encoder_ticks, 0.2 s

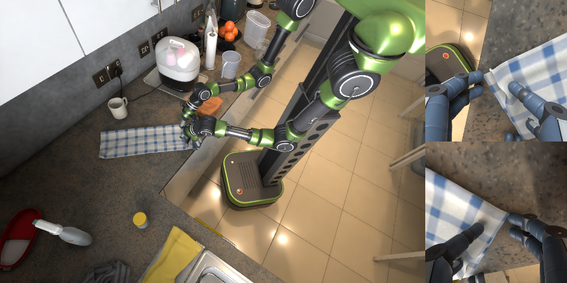R joints -16 3 94 14 -55 160, 534 -63 928, 5 5 -100, -85 -53 -7, 33, tips 0 -26 145, 12 25 146, -12 25 146. L joints -18 4 93 13 -54 163, 538 51 928, 5 -5 -100, 85 -53 7, 34, tips 0 25 145, 12 -26 146, -12 -25 146. Torso joints 774. Base. Camera 605 648 1903, -16 -52 -84, -98 17 9
1867,2077,3120,2211,1424,3873,33,0,-26,145,12,25,146,-12,25,146,1848,2088,3107,2194,1430,3897,34,0,25,145,12,-26,146,-12,-25,146,774,0,0,2048

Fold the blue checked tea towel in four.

1866,2080,3110,2215,1433,3872,24,0,-21,145,12,21,147,-12,20,146,1850,2091,3097,2200,1438,3893,25,0,20,145,12,-22,146,-12,-21,146,773,0,0,2048
